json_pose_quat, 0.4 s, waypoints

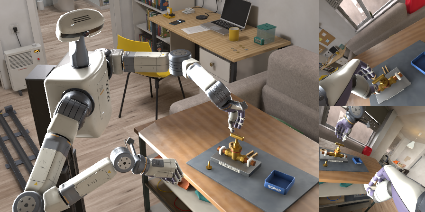R 439 -294 177, 36 22 -91, 91 13 39, 0, tips 16 36 123, 16 55 123, 6 44 73, -10 40 65, -21 40 58. L 647 26 198, 0 0 -100, -58 -82 0, 22, tips 15 -28 124, 21 -66 125, 4 -66 125, -12 -67 122, -27 -69 109. Base. Camera 583 -1467 1148, -14 86 -49, 99 13 -4
{"right": {"position": [0.439, -0.294, 0.177], "rotation": [0.069, 0.626, 0.749, 0.205], "gripper": 0.000, "thumb": [0.016, 0.036, 0.123], "index": [0.016, 0.055, 0.123], "middle": [0.006, 0.044, 0.073], "ring": [-0.010, 0.040, 0.065], "little": [-0.021, 0.040, 0.058]}, "left": {"position": [0.647, 0.026, 0.198], "rotation": [0.000, -0.953, 0.303, 0.000], "gripper": 0.022, "thumb": [0.015, -0.028, 0.124], "index": [0.021, -0.066, 0.125], "middle": [0.004, -0.066, 0.125], "ring": [-0.012, -0.067, 0.122], "little": [-0.027, -0.069, 0.109]}, "base": [0.000, 0.000, 0.000]}

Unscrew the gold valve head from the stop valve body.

{"right": {"position": [0.464, -0.235, 0.172], "rotation": [0.045, 0.639, 0.756, 0.136], "gripper": 0.008, "thumb": [0.015, 0.030, 0.125], "index": [0.015, 0.063, 0.126], "ring": [-0.010, 0.040, 0.066], "little": [-0.021, 0.039, 0.058]}, "left": {"position": [0.654, 0.038, 0.175], "rotation": [0.000, -0.957, 0.291, 0.000], "gripper": 0.024, "thumb": [0.015, -0.027, 0.124]}}
